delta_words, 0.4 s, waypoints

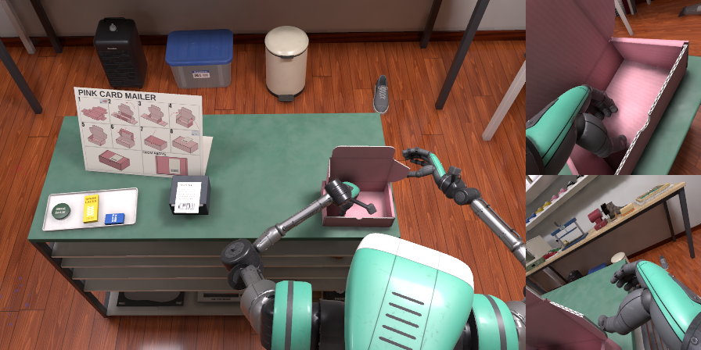R 426 1278 884, -87 38 30, 31 -4 95, 60, tips 15 10 124, 21 85 125, 4 86 125, -12 87 122, -27 87 109. L 241 1377 775, -6 99 -9, -51 -10 -85, 41, tips 15 -19 124, 21 -75 125, 4 -75 125, -12 -76 121, -27 -78 109. Base. Camera 2237, -2 83 55, 100 2 0

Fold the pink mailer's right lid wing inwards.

R left 1 down 1 near 30 tipaway 0 open 1t500499500i500498500m500499500r500499500l500500500 L left 2 down 14 near 3 tipnear 1 tipleft 1 open 5t500500500i501492502m500500500r500499500l500500500 B500501500
